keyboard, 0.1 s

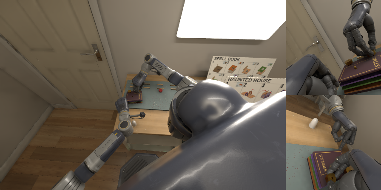R -27 559 484, -7 100 -2, -67 -6 -74, 9, tips 13 37 122, 25 60 125, 4 62 124, -10 40 58, -22 40 53. L -123 572 389, -9 76 65, 31 64 -71, 0, tips 21 -44 80, 17 -46 124, 6 -43 74, -10 -40 66, -22 -39 60. Base. Head -41 52. Camera 628, 0 79 62, 100 0 0

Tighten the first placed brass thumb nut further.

R> k1 e11 x9 thumb 1 1 0 ring 0 1 -1
